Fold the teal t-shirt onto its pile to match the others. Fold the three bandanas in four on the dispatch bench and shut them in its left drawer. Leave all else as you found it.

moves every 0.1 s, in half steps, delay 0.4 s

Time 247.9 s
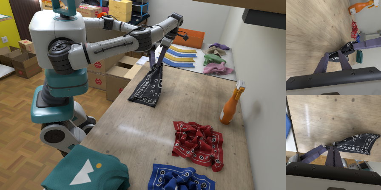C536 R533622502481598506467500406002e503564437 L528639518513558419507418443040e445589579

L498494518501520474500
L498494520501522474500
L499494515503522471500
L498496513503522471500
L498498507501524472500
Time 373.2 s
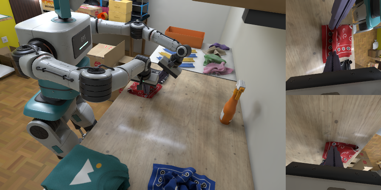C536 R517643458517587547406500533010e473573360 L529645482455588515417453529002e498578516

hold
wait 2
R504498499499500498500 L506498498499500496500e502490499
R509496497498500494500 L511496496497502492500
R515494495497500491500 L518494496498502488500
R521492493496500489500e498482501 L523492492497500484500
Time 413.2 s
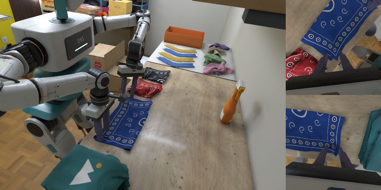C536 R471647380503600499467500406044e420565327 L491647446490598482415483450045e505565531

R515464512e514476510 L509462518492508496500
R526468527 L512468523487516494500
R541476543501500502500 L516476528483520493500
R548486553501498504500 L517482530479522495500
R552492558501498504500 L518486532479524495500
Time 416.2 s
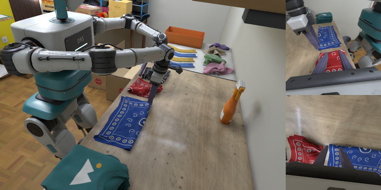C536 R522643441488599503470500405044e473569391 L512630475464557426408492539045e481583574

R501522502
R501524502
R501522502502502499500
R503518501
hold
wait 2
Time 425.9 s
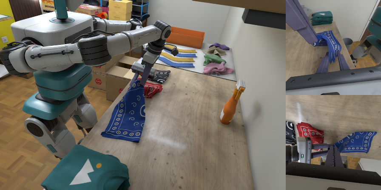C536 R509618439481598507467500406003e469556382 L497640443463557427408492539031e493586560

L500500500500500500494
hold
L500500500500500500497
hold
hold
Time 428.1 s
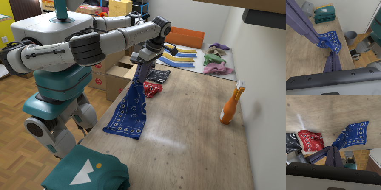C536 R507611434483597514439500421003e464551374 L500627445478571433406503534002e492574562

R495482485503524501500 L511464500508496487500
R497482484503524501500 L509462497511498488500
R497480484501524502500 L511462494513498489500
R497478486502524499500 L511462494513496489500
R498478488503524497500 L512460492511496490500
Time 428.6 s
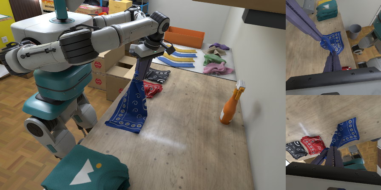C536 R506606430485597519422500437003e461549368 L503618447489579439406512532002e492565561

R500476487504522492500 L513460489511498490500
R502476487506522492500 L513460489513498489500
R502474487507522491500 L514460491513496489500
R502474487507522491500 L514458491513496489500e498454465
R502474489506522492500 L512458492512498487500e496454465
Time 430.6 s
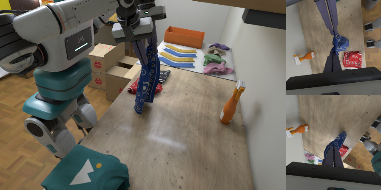C536 R508579415534588532406530517003e433538344 L519576435526594480411532532002e490530522

R523474481507506495500 L515482488505498496500
R518478485505504496500 L514484491503498497500
R512482487505504496500 L511488494503498497500
R509486490503504497500 L507492495
R507492495
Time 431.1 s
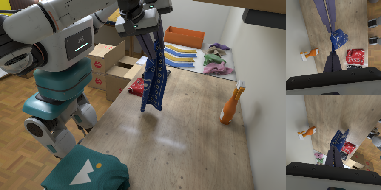C536 R515569409542584536410533528003e431539343 L525569431531594487411534532002e488527512

hold
hold
hold
hold
hold
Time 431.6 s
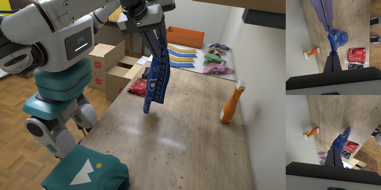C536 R518566406544582537411534531003e431539342 L527567430533594489412535531002e487526507

hold
hold
hold
hold
hold
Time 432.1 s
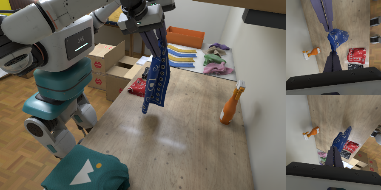C536 R518566406544582537411534531003e431539342 L527567430533594488412535531002e487526507

hold
hold
hold
hold
hold
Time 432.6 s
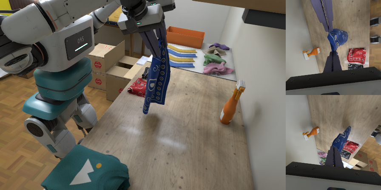C536 R518566406544582537411534531003e431539342 L527567430533594488412535531002e487526507

hold
hold
hold
hold
hold
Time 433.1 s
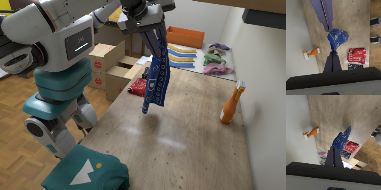C536 R518566406544582537411534531003e431539342 L527567430533594488412535531002e487526507

hold
hold
hold
hold
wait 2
R501508497 L502508499
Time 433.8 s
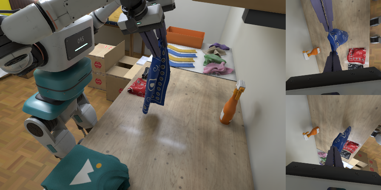C536 R518566406544582537411534531003e431539342 L527567430533594488412535531002e487526507

R501518497501500497500e493504492 L502518499499500498500
R499528498501500496500 L503528501
R496532499 L497532503499500496500
R486540503501500502500 L486538507499500498500
R475544509503500508500 L474544511501500502500e505504520
R464548513504500511500 L465546514502500506500e503502520
R455548516505500513500 L457546515503500508500
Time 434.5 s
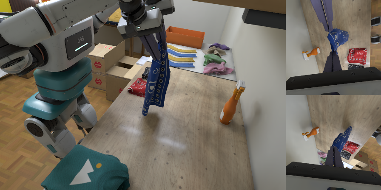C536 R518569406546581537412536531003e429540341 L527571430533594488412535531002e488527509

R450546515505500513500 L453546517503500509500
R451546517505500515500 L451546517504500511500
R451548517505500515500 L451546517505500513500
R451548517505498515500e488510491 L451546517505500513500
R453546517505498515500 L451546517505500513500e503506509
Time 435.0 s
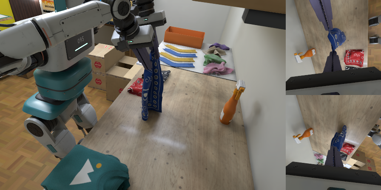C536 R511581409540583539410529532003e426544337 L520582433532594489411534531002e489528514

R453544517505500515500 L451546517504500511500
R451546517505500515500 L449544518504500511500
R451546517505500515500 L451546517505500513500
R451546517505500515500 L451546517505500513500
R453546517505500515500 L451546517505500513500
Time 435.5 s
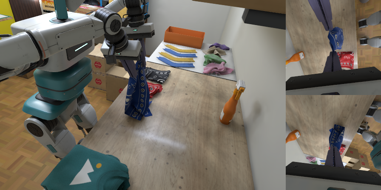C536 R497594413529585543407515533003e423548334 L506595438521597493408523533002e491531518

R451546517505500513500 L451546517505500513500e509510501
R453546517505500513500 L453546517505500515500e508510499
R455544516503500514500 L453544517505500513500
R458542515505500513500 L457542515505500513500
R462534513503498509500 L462534513504500511500
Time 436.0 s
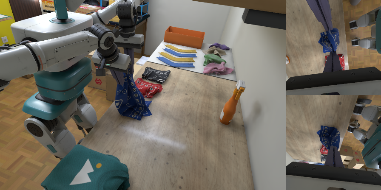C536 R484607418517586547406500533003e421553331 L493608442511599496406511533002e494534519

R470528511503500508500 L468530511503500509500
R477522508503500508500 L475522509502500506500
R483516506 L483516506502500506500
R492508503501500502500 L492508503
R498502501
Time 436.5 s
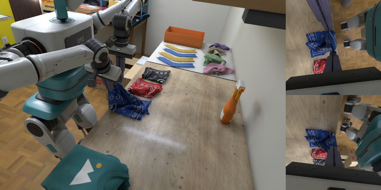C536 R471619422507586551406488533003e421558329 L480620447498600501406498533002e497539518

hold
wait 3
R508490497499500498500e499488503 L508490497
R514476493497500497500 L515478495501500497500
R524460490496500495500 L525462493502500495500
R534448488495500491500 L535448490504500494500
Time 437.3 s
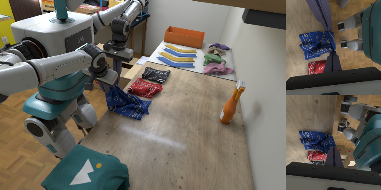C536 R468622423504586552407485533003e420559329 L477623448495600502406494533002e498540518

R542440485494500489500 L542438485506500494500e484476484
R545434484494500489500 L546434486506500494500e480472479
R545432482494500489500 L545434484506500494500
R545432482494500489500 L545434484506500494500
R545434484497500491500e508472516 L548434485506500492500
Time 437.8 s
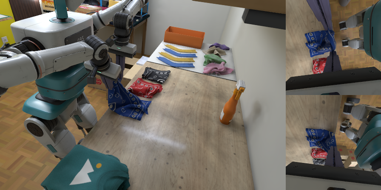C536 R473614421508587549406490533003e421555330 L482615446498600504406497533002e496538517

R545434484497500492500 L548434485504500492500
R547434483497500492500 L548436485504500494500
R549434483497500492500 L547436483504500494500e482482466
R549434483497500492500 L547436483504500494500e479482463
R545434484497500492500 L548434485504500492500e480486460
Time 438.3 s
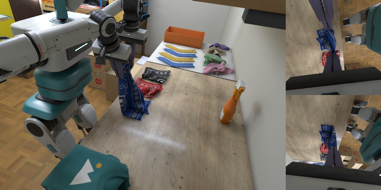C536 R487593416517588545406501533003e423546335 L496595442504599510406501533002e491531509

R540436486497500492500 L544438487e477486459
R533442486 L534444488502500495500e470480462
R522456490 L523456492e474484469
R513468495499502498500 L511466496e483492481
R506484500 L506484498e493498492
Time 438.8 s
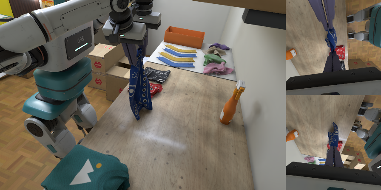C536 R499577412522588543406507532003e428541339 L508579438508599513406504533002e487528501

hold
R500500500 L500500500
hold
hold
hold
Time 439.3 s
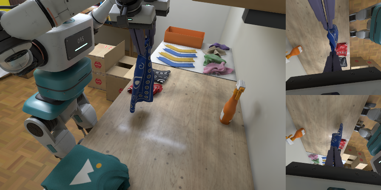C536 R504566410524588542406510533003e430537344 L513568436510598514406505533002e482525494

hold
hold
hold
hold
hold
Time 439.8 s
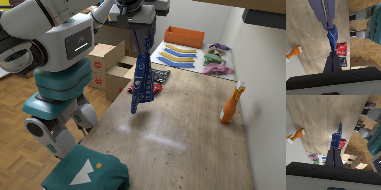C536 R504566410524588542406510533003e430537344 L513568436511598515406505533002e482525494

hold
hold
hold
hold
hold
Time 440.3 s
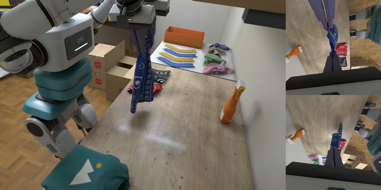C536 R504566410524588542406510533003e430537344 L513568436511598515406505533002e482525494

hold
hold
hold
hold
hold
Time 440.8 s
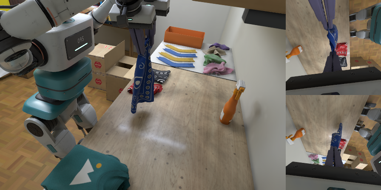C536 R504566410524588542406510533003e430537344 L513568436511598515406505533002e482525494

hold
hold
hold
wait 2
R502500499499496498500 L500500500500496500500
R504500499501494497500 L500500500501492502500
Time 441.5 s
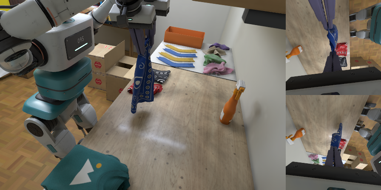C536 R504566410524588542406510533003e430537344 L513568436511598515406505533002e482525494

R509500497501490496500 L499502498499490503500
R511502496500486494500 L499502498499488503500
R513502495498484494500 L497500499501484502500
R513502495497484492500 L497502497501484502500
R513502495499484492500 L497502497501484502500
R511502496500486494500 L499500498501484504500
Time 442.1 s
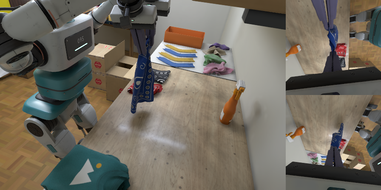C536 R505566410524587544405512527003e431538343 L513568436509599515404504527002e482525493

R511502494500484494500 L499502498501484504500
R513502495499484492500 L497502499501484502500
R513502495499484492500 L497500499499484503500e494498494
R511500496498486494500 L497500499499486503500
R509500497499488496500 L499500498501490502500
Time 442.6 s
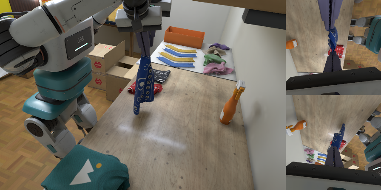C536 R509567409522586546403519513003e434540344 L512568435504599516401502512002e482527490

R506500498499492496500 L499502498501492502500
hold
R500500500
hold
hold
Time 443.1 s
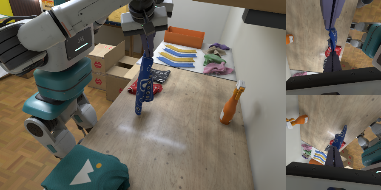C536 R512567407521585548403524499003e437542344 L512569435499599517400499499002e481527487

hold
hold
hold
hold
hold
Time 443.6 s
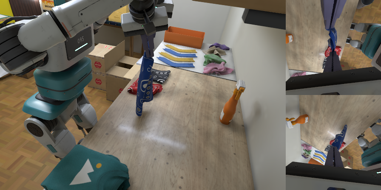C536 R512567407521585548403525499003e437542344 L512569435499599517400499499002e481527487

hold
hold
hold
hold
hold
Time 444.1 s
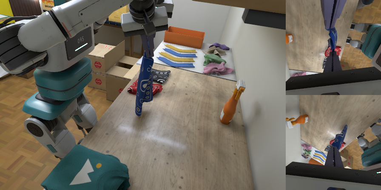C536 R512567407521585548403525499003e437542344 L512569435499599517400499499002e481527487

R500506500 L500506500
R502512499 L500512500
R502520499 L500518500
R498524501 L500522500499500498500e505496513
R492528501 L494526502e502492518
R484530503501502502500 L487528505501502497500
R477534508501504504500e481506483 L483534506501504497500
R474536509501506504500 L479536507499506496500
R468536511500508506500 L475536509499508496500
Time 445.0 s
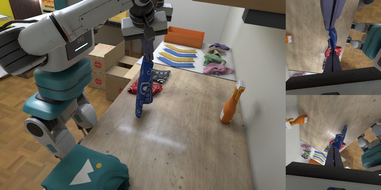C536 R512571407521585548403525499003e437544343 L512573435500599517400500499002e483527489

R463536511501508508500 L472534512499508498500
R463534511501508508500 L470534512500508500500
R463534511501508508500 L470534511500508500500
R462534513501508508500 L470534511500508500500
R462536511501508508500 L470536511500508500500e500496519
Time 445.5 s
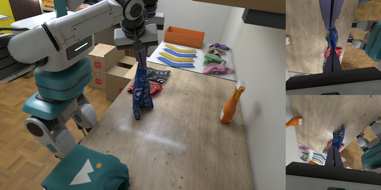C536 R505580409520586548402521504003e432547338 L507582437504599517400503503002e484525497

R462534513501508508500 L470536511500510500500e497496516
R462534511501508510500 L472534512499510498500
R462534513501508510500 L470534512500508500500
R462534513501508508500 L470534511500508500500
R463534511501508508500e482502491 L470536511500508500500
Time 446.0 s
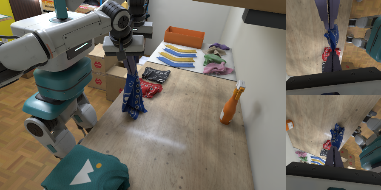C536 R495590413518587547402514512003e427549334 L499592440506598516401504511002e485525503

R462534511501508510500 L470536511501508502500
R462534513504508511500 L470536511502508506500
R464536513504506511500 L470536511503508508500
R464538513505506513500 L468536511503506508500e509508501
R464536513503506514500 L468536511501506508500e506508500
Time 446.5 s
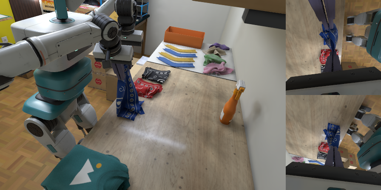C536 R484600416514588546402505520003e422551332 L490602443508598516402505520002e486525507

R462536513502506512500 L470536511501506508500e508510499
R464536513504506511500 L470534512503506509500
R468532511504506511500 L472530510503506508500
R471528508503506509500 L475528507502506506500
R475522509503504508500 L479524507502506506500
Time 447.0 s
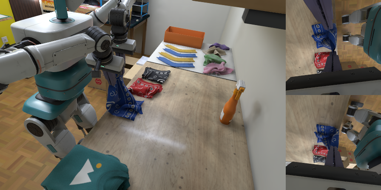C536 R475609419508587548404494526003e421554330 L482611446504599517403499526002e488527507

R479518507501502508500 L483520506500504506500
R485514505500502506500 L487516505
R489512504501502504500 L491510505501502502500
L494506502
hold
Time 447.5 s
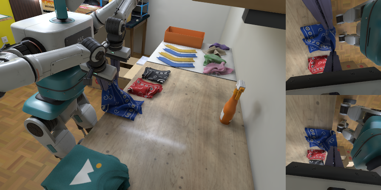C536 R466617422503586550406485531003e419558328 L475619448498598519405492531002e491531506

L500500500
hold
hold
hold
B499500500
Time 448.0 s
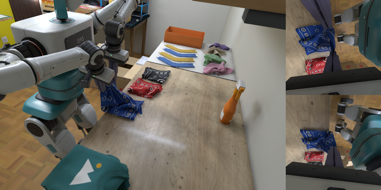C536 R464620423500586551407482532003e419558328 L473622449497598519406491533002e492532506

B491500500
B477500500
B462500501
B451500501
B445500501
B446500501
B452500501
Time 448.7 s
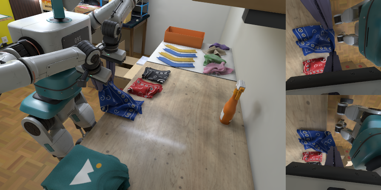C536 R458620425500586551407481532003e415558329 L467622451496598519406490533002e488532507

B462500501
B477500501
hold
hold
hold
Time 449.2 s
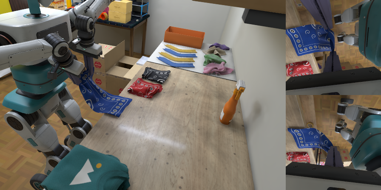C536 R431620433501586551407482532003e389558337 L440622459497598519406491532002e461532515

hold
hold
hold
hold
hold
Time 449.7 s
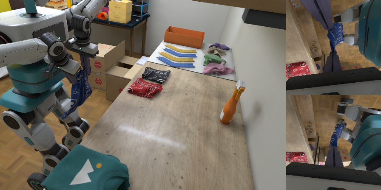C536 R428620434500586551407481531003e384558339 L437622460496598519406490532002e455532517

hold
hold
hold
hold
hold
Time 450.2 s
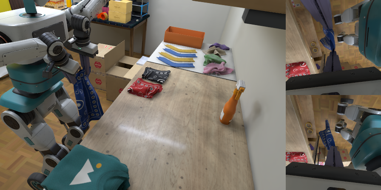C536 R428620434500586551407482531003e384558339 L437622460497598519406491532002e455532517

hold
hold
hold
hold
hold
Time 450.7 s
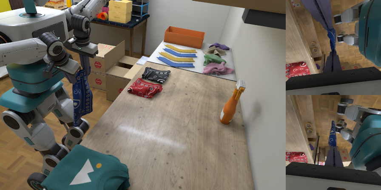C536 R428620434500586551407482531003e384558339 L437622460497598519406491532002e455532517

hold
hold
hold
hold
hold
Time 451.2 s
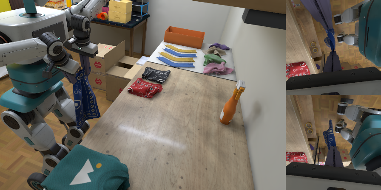C536 R428620434500586551407482531003e384558339 L437622460497598519406491532002e455532517

hold
hold
hold
hold
hold
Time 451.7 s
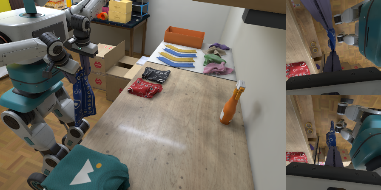C536 R428620434500586551407482531003e384558339 L437622460497598519406490532002e455532517

hold
hold
hold
hold
hold
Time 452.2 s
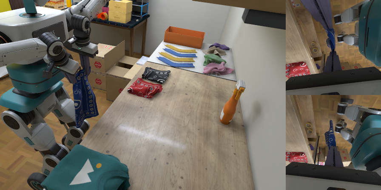C536 R428620434500586551407482531003e384558339 L437622460497598519406490532002e455532517

hold
hold
hold
hold
hold
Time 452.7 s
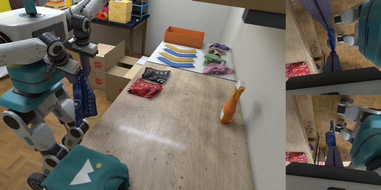C536 R428620434500586551407482531003e384558339 L437622460497598519406490532002e455532517

hold
hold
hold
hold
R506502498499500498500 L506502498
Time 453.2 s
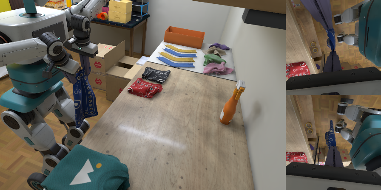C536 R428620434500586551407482531003e384558339 L437622460497598519406490532002e455532517

R512506498499500496500 L512506498499500498500
R518510498499500496500 L518510496497500497500
R524512496498500494500 L523510494497500497500
R530514494497502492500 L530512494496500495500
R533518493497502491500 L533516493494500496500
R539520491496502489500 L539518491494502494500
R545520490495500487500 L544520491494502494500e506508504
